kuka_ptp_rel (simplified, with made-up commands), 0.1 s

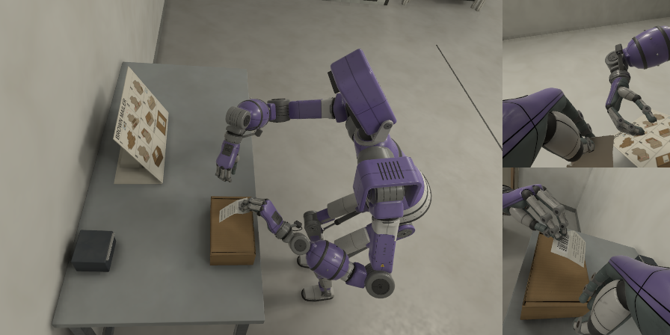R joints 94 21 -48 89 72 -85 -6, 549 6 947, -11 1 -99, 47 88 -4, 21, tips 15 28 125, 21 64 126, 4 62 126, -13 63 122. L joints 19 39 -7 125 -17 9 48, 497 144 965, 83 -46 -32, -21 27 -94, 0, tips 14 -43 123, 21 -51 125, 3 -53 125, -12 -44 119. Torso joints 373. Base. Camera 633 872 2054, -11 -63 -77, -99 5 11

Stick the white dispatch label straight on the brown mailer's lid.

R: PTP_REL {A1 0.08, A2 -0.17, A3 -0.05, A4 -0.19, A5 -0.06, A6 0.02, A7 -0.01}
R: GRIP(10.9)
R: SET_thumb({thumb_x 0.0, thumb_y 1.4, thumb_z 0.0})
R: SET_index({index_x 0.0, index_y -2.6, index_z 0.0})
R: SET_middle({middle_x 0.0, middle_y -1.6, middle_z 0.0})
R: SET_ring({ring_x 0.0, ring_y -1.6, ring_z 0.0})
